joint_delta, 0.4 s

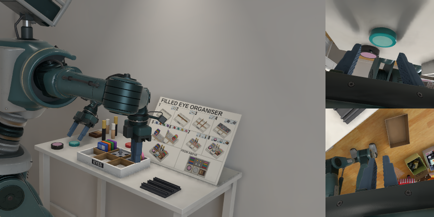R joints 106 81 -120 136 -98 79 58, 298 -302 159, 0 0 -100, -5 -100 0, 13. L joints 80 56 -117 85 -63 84 39, 326 323 44, -61 -20 -76, 31 -95 0, 67. Torso joints 405. Base. Camera -296 -1292 604, 56 80 -23, 83 -56 7

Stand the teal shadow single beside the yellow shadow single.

L495496499496496494500500
